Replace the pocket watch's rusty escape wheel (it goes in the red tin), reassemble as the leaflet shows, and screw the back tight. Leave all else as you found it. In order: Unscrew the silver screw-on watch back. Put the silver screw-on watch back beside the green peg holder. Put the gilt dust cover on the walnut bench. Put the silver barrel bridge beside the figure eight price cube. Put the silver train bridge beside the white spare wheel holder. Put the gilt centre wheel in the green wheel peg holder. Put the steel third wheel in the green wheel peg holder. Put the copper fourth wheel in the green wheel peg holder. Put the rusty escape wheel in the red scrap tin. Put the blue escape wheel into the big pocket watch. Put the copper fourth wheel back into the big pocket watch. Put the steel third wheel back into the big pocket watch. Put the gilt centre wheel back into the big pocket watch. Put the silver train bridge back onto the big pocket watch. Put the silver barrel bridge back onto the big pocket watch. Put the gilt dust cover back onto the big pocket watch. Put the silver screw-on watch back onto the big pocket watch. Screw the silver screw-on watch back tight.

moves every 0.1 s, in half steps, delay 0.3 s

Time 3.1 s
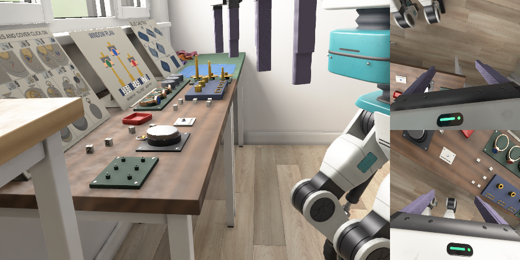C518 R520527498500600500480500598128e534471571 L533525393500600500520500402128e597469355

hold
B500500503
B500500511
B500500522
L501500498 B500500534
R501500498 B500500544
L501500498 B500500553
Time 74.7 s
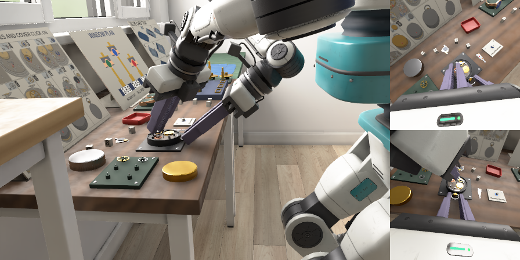C518 R492565439422562513517500599024e520483489 L474559439457579544571499571009e524495338

L500502500
hold
hold
L500500500498500499503
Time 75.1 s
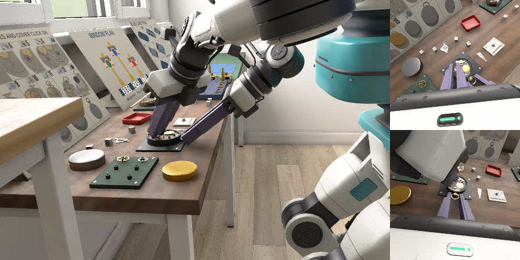C518 R492565439422562513517500599024e520483489 L474561439457579544571499571009e524496338

L500500500498500499503
L500498500500500500503
L500498500500500500503
L502500501500500500495
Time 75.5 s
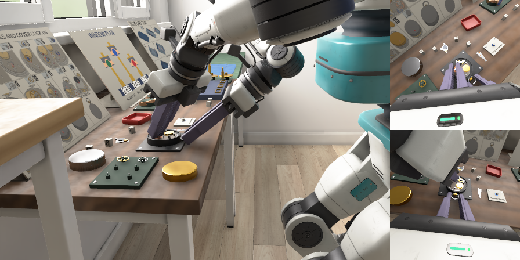C518 R492565439422562513517500599024e520483489 L474561439458580543571499571009e524496338

hold
hold
hold
L500500500
L498494499
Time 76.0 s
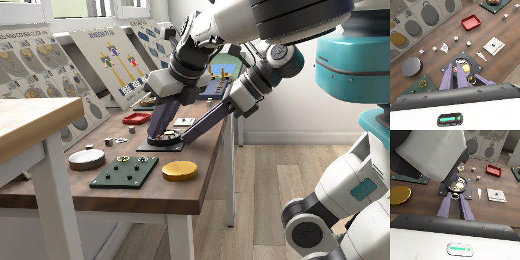C518 R492565439422562513517500599024e520483489 L474561439457580543570499571011e524496338

L497488501
L499486502
L500490500
L500494500
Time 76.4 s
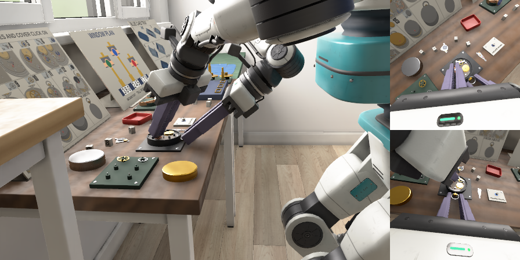C518 R492565439422562513517500599024e520483489 L475560439458580543571499571005e524496338

hold
hold
hold
L498482489
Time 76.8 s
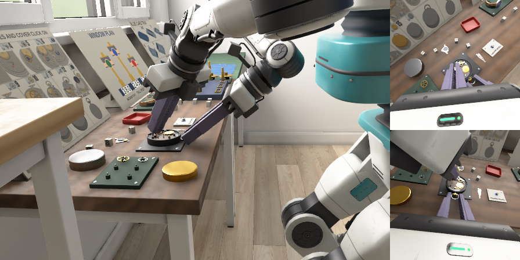C518 R492565439422562513517500599024e520483489 L474558439458580543570499571005e524495338

L496468473502500501500
L492476441502498501500
L487492412502496501500e556478439
L486498396502496504500
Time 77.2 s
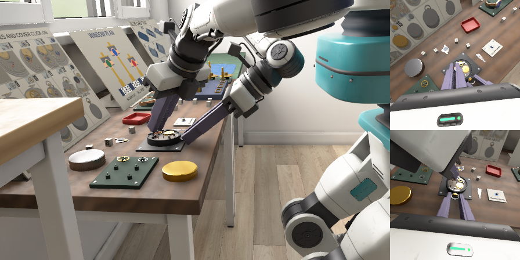C518 R492565439422562513517500599024e520483489 L474557438458580543571499571005e524494337

L486500396502496504500
L486504406501496503500
L487508419501496503500
L492522444
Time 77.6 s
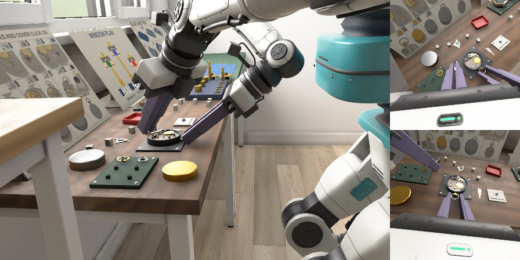C518 R492565439422562513517500599024e520483489 L471553421455578544569499573005e535490325

L495536468500498500500
L497536486
L501528496
L500518500
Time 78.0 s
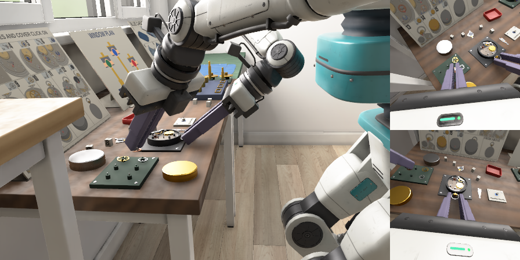C518 R492565439422562513517500599024e520483489 L469556404452577543567500574005e547489317

L500514500
hold
L499502502500500500520
hold
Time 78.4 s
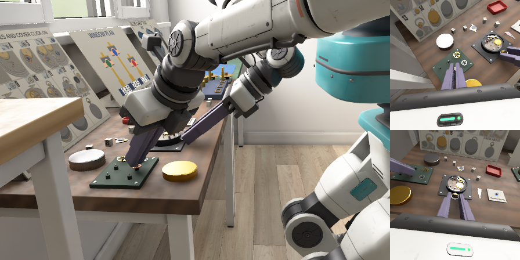C518 R492565439422562513517500599024e520483489 L468562402452577543567500575005e547491317

hold
hold
hold
hold
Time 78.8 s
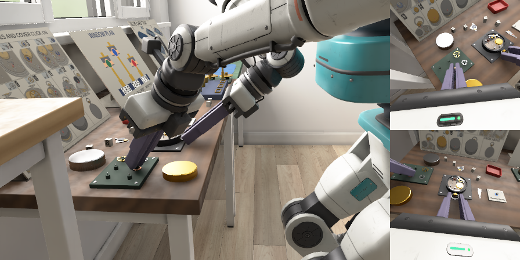C518 R492565439422562513517500599024e520483489 L468563402452577543567500575011e547491317

L501480503
L502460508497504501485
L503458521494514498500e484476506
L504468537493522496500e471480514
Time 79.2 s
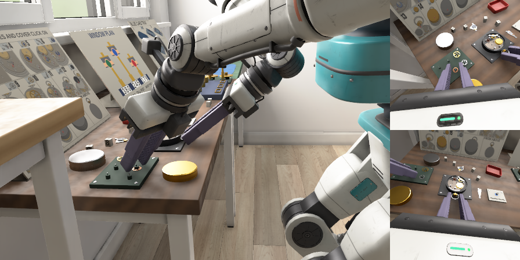C518 R492565439422562513517500599024e520483489 L468563402453577543567500575025e546491318

L503480546492526494500
L507492551493530493500
L507498551494532494500
L506500548494530494500
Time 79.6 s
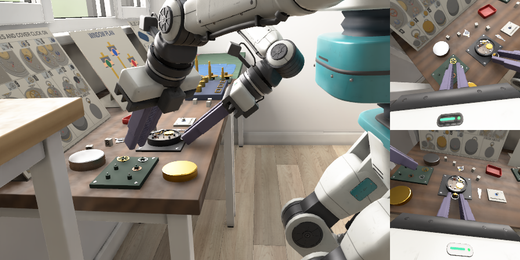C518 R492565439422562513517500599024e520483489 L469554408459579545575501566010e543488319

L506500548495530497500
L505500549497530498500
L506502548498530496500
L506500548499532494500
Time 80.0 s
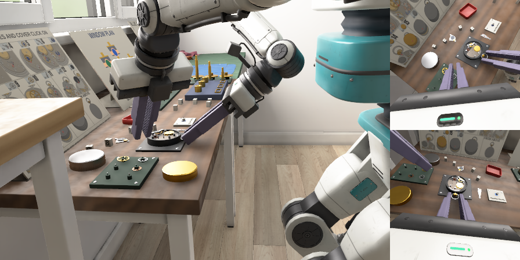C518 R492565439422562513517500599024e520483489 L470554419474583549588501547010e534487326

L506500548501532496500
L506500548502530497500
L507500546504530498500
L507500543504528498500
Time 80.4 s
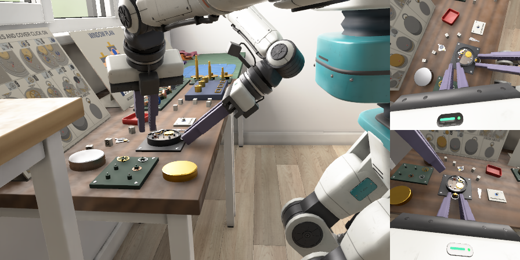C518 R492565439422562513517500599024e520483489 L472554430488585552597498524010e526488334

L505508535503522499500
L504514527503518499500
L502520516
L500520507
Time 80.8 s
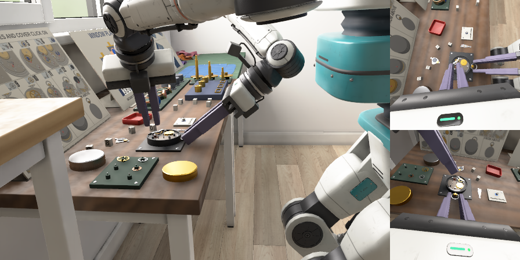C518 R492565439422562513517500599024e520483489 L474554439502583555600496503010e520491343

L500512500500500500500
hold
L500500500
hold
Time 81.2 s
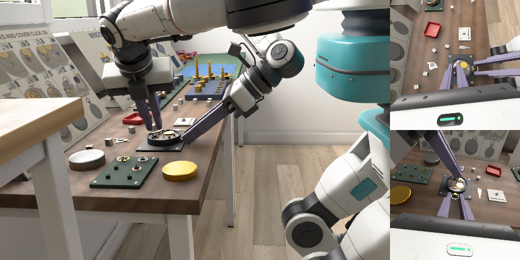C518 R492565439422562513517500599024e520483489 L474558442506583556600495497010e518494347

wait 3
L500506500
L500514500
L500514500e500498500
L501510498
L498504499
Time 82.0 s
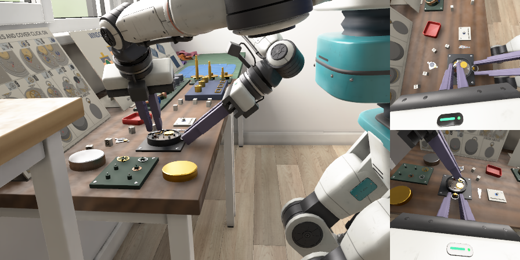C518 R492565439422562513517500599024e520483489 L474559442506583556600495497010e518494347

hold
hold
hold
L500500500500500500496
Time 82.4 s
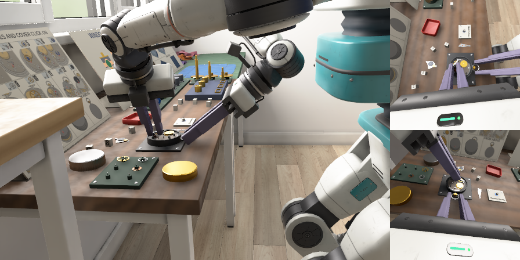C518 R492565439422562513517500599024e520483489 L474561442506583556600495497010e518494347

hold
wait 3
L500500500
L500498500
L500492500
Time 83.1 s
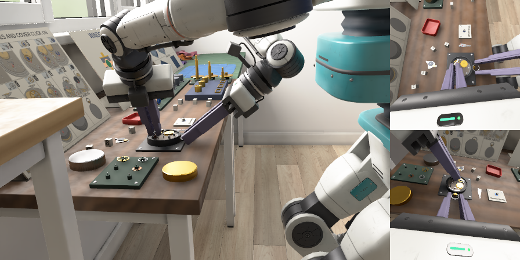C518 R492565439422562513517500599024e520483489 L474561442506583556600495497005e518494347

L500486500
L500486500
L500492500
hold
hold
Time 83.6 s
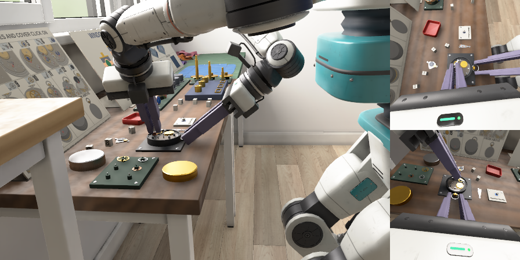C518 R492565439422562513517500599024e520483489 L474559442506583556600495497005e518494347

L496482509
L492470523
L479476553501498503500
L468492580
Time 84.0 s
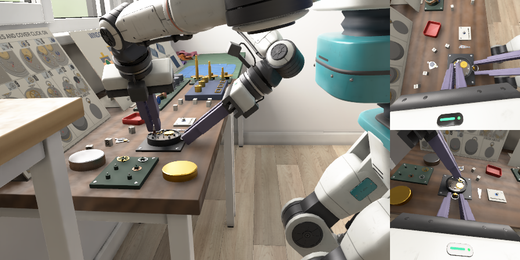C518 R492565439422562513517500599024e520483489 L474558442506583556600495497005e518493347

L465498595501498503500
L462500595502496504500
L462500595
L462500595501498503500
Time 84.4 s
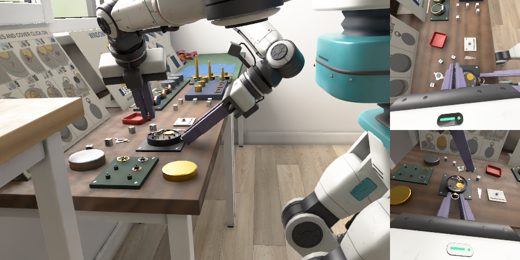C518 R492565439422562513517500599024e520483489 L469554456505583556600496497005e513492356

L464500592501498506500
L466502583501496506500
L472510566
L479520549501498503500
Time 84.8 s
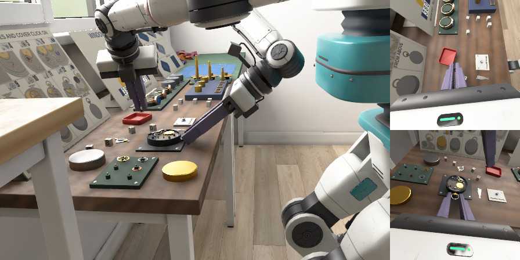C518 R492565439422562513517500599024e520483489 L462554477503582557600498499005e508493378

L488524525
L494522508
L496512499
L498504499
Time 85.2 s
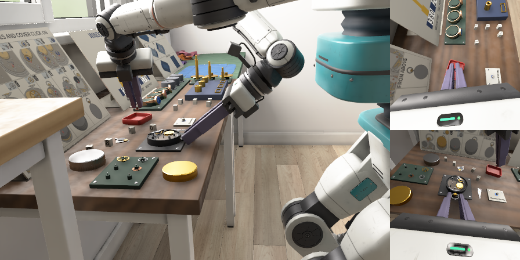C518 R492565439422562513517500599024e520483489 L457557490501582557600499500005e509494397

hold
hold
hold
L502514501
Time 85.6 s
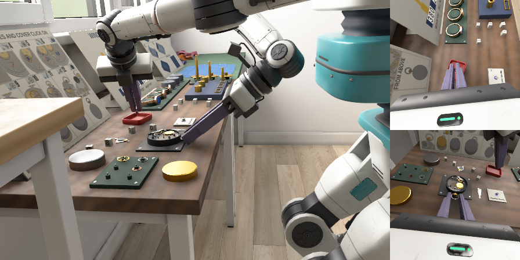C518 R492565439422562513517500599024e520483489 L457559490500582557600500500005e510495399

L503526499
L503526499
L500516500
L500508500
L500502500500500500517
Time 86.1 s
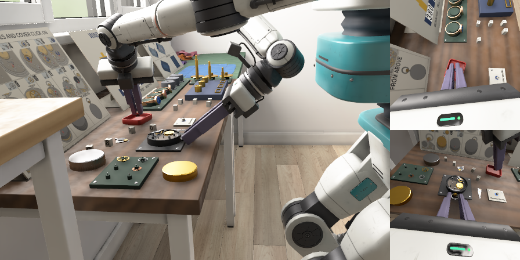C518 R492565439422562513517500599024e520483489 L457562490500582557600500500005e510497399

hold
hold
hold
hold
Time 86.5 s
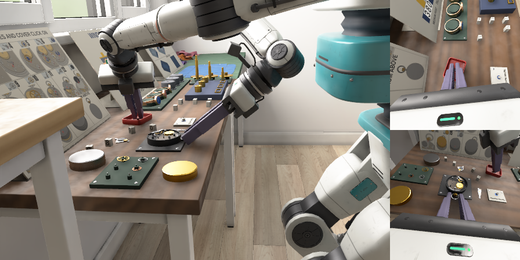C518 R492565439422562513517500599024e520483489 L457564490500582557600500500005e510498399

hold
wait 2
L503478499
L509458497
L530452491500502500500
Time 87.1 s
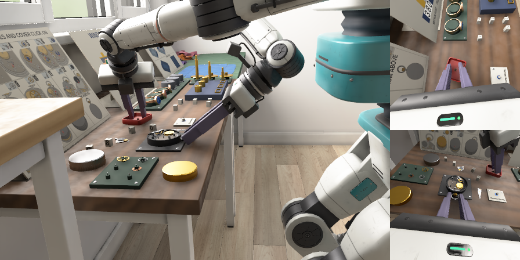C518 R492565439422562513517500599024e520483489 L457564490500582557600500500022e510498399

L554460484500504500500
L579476476500506500500
L595492470500506500500e501482413
L597500471501506498500e503484427
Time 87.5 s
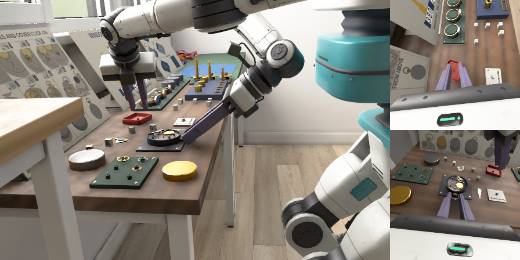C518 R492565439422562513517500599024e520483489 L460557489500582557600500500022e509494394

L587504475499506497500
L566516482499506497500
L544528489
L523532494
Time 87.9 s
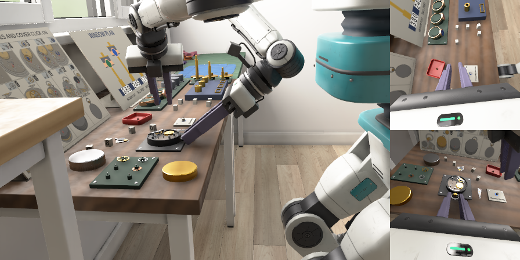C518 R492565439422562513517500599024e520483489 L479554483501582557600501496022e508490376

L508526498
L501514498
L500504500
hold
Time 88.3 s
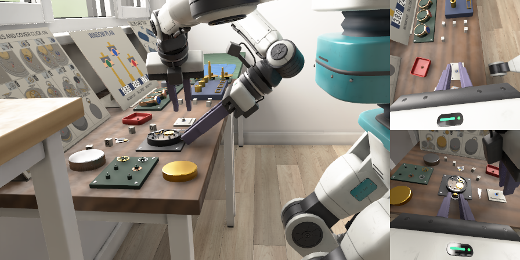C518 R492565439422562513517500599024e520483489 L489559480503582557600500494022e509492370

hold
hold
hold
hold
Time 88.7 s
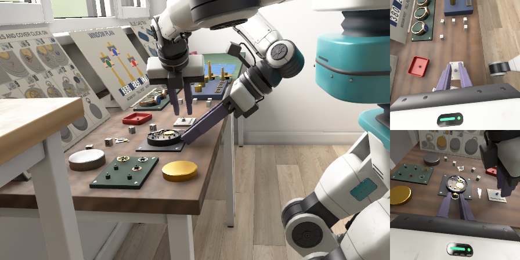C518 R492565439422562513517500599024e520483489 L489560480504582557600500494022e509493370

L500508500500500500488
L500516500
L500516500
L500512500
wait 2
L500500500
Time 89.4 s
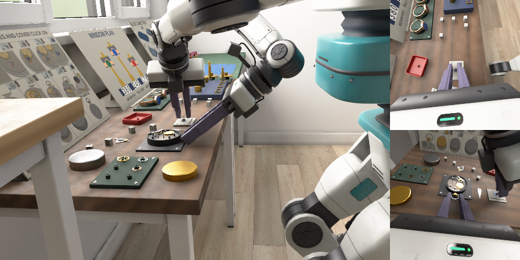C518 R492565439422562513517500599024e520483489 L489563480504582557600500494010e509494371

hold
hold
hold
L500500500500500500496
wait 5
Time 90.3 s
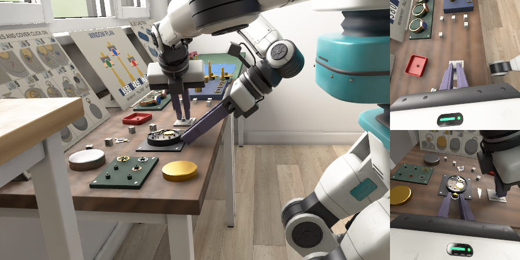C518 R492565439422562513517500599024e520483489 L489564480504582557600500494010e509494371

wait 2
L500486500
L500470500
L497456491
L491452474
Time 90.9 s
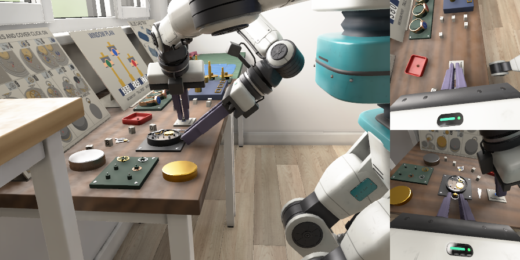C518 R492565439422562513517500599024e520483489 L489563480504582557600500494005e509494371

L478466447498500499500
L472484420499498497500
L465494406499498497500
L464500403498498496500
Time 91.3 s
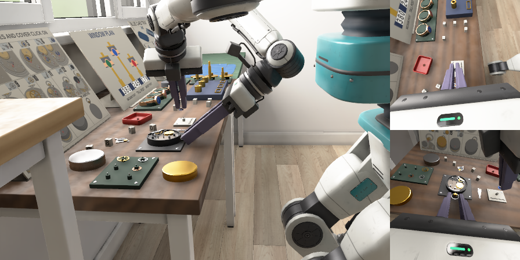C518 R492565439422562513517500599024e520483489 L488554476504582557600500494005e509490368

L465502406498498496500
L467504413498498496500
L475512430
L482520452498498499500e510500482
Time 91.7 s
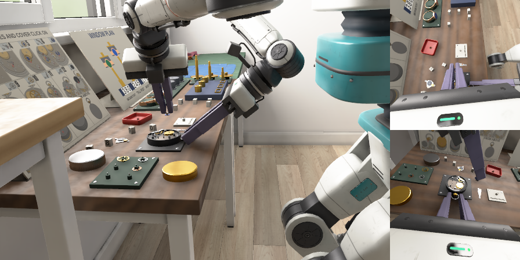C518 R492565439422562513517500599024e520483489 L480553456504582556600498496005e514490354

L491524474
L496522492
hold
L502504501
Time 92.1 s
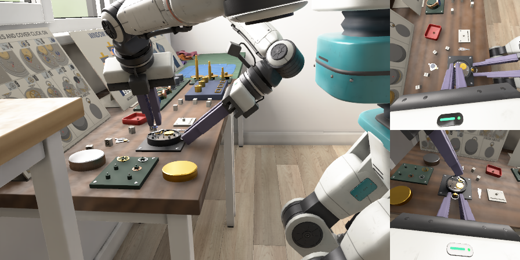C518 R492565439422562513517500599024e520483489 L474556442505583556600496497005e518491347

hold
hold
hold
hold
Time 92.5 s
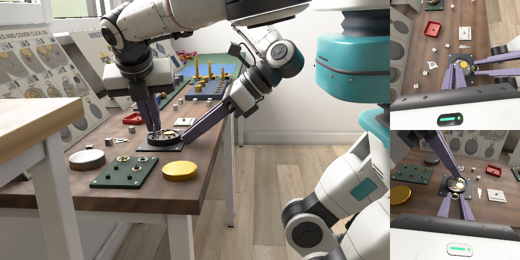C518 R492565439422562513517500599024e520483489 L474558442505583556600496497005e518492347

hold
L500504500
L500508500500502500500
L500510500
L500508500
L500508500
L500508500
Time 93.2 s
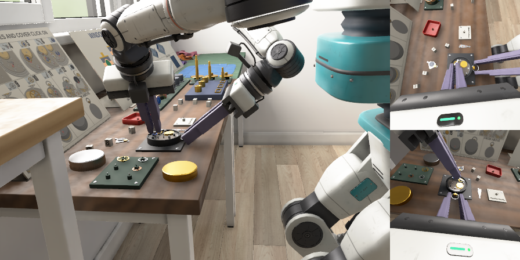C518 R492565439422562513517500599024e520483489 L474560442505583555600496497005e518492347

L500506500
hold
hold
L500500500500500500505
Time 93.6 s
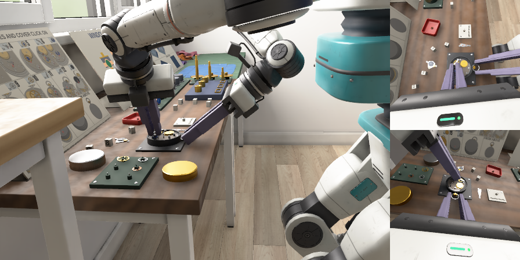C518 R492565439422562513517500599024e520483489 L474561442505583555600496496005e518493347

hold
hold
hold
hold
L500492500
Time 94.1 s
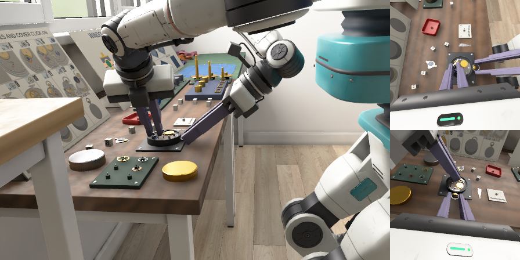C518 R492565439422562513517500599024e520483489 L474561442505583555600496496010e518493347

L498482499
L499472494500496500500
L498466489498492499515
L495474475497482501500
L494486462496474502500
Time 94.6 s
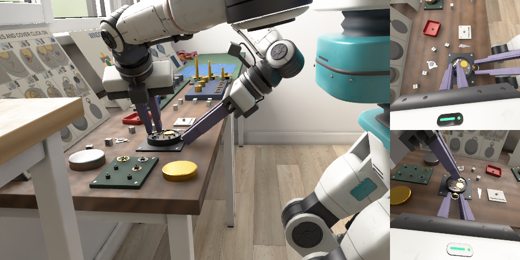C518 R492565439422562513517500599024e520483489 L474559442505583555600496497010e518493347

L494496455496472502500
L493498454498470503500
L492500451499470504500
L495502451501470503500
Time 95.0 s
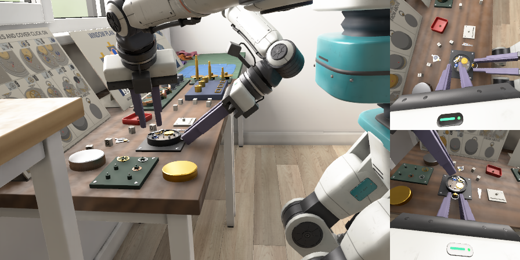C518 R492565439422562513517500599024e520483489 L473554435496584554599497512026e521489341

L494500452501470503500
L493498454502470504500
L494500452502470504500
L494500452505470503500
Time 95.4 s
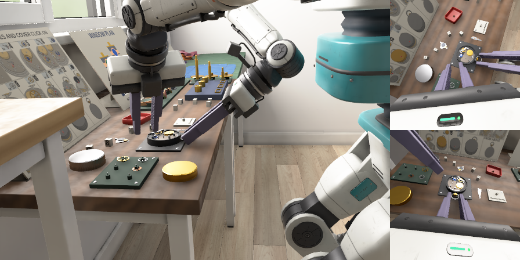C518 R492565439422562513517500599024e520483489 L471554425482584551594500535025e528487332

L494500452507470504500
L495500451506470506500e538492473
L495502453507472504500e540496474
L494504459507474504500e535502478
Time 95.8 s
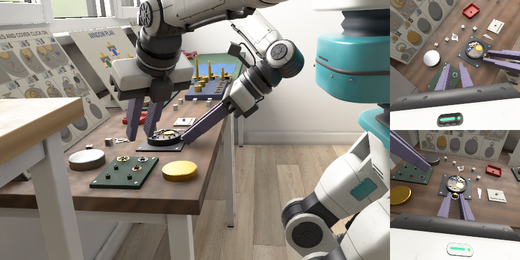C518 R492565439422562513517500599024e520483489 L470554414468582548583501555025e536486325

L496516466507480504500
L498522474505486503500
L498526484503492502500
L501522496
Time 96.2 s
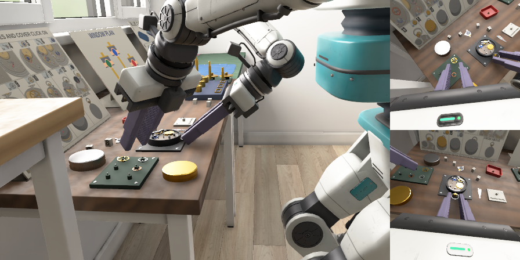C518 R492565439422562513517500599024e520483489 L468555405455578544570501571025e544486319

L500512500
hold
L500500500
hold
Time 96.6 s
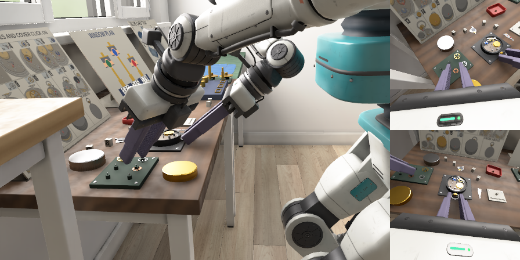C518 R492565439422562513517500599024e520483489 L468559402452576543567500575025e547488317

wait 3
L500508500500500500484
L500516500
L500516500
L500510500
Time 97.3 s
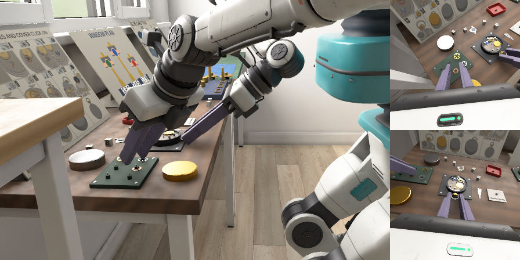C518 R492565439422562513517500599024e520483489 L468560402452576543567500574025e546488317

L500506500
hold
hold
hold
